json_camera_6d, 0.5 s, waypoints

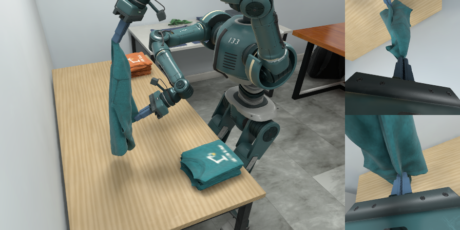R -135 7 1049, -85 50 16, -18 -57 80, 3. L -172 -239 844, -52 72 46, -30 34 -89, 2. Base. Camera 1619, 0 -82 -57
{"right": {"position": [-0.135, 0.007, 1.049], "rotation": [-0.498, -0.653, -0.571, -0.179, -0.567, 0.804], "gripper": 0.003}, "left": {"position": [-0.172, -0.239, 0.844], "rotation": [0.800, 0.599, -0.039, -0.301, 0.345, -0.889], "gripper": 0.002}, "base": [0.000, 0.000, 0.000]}

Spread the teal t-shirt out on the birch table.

{"right": {"position": [-0.134, 0.008, 1.048], "rotation": [-0.497, -0.653, -0.571, -0.178, -0.568, 0.804], "gripper": 0.001}, "left": {"position": [-0.172, -0.239, 0.844], "rotation": [0.800, 0.599, -0.037, -0.300, 0.345, -0.889], "gripper": 0.000}, "base": [0.000, 0.000, 0.000]}
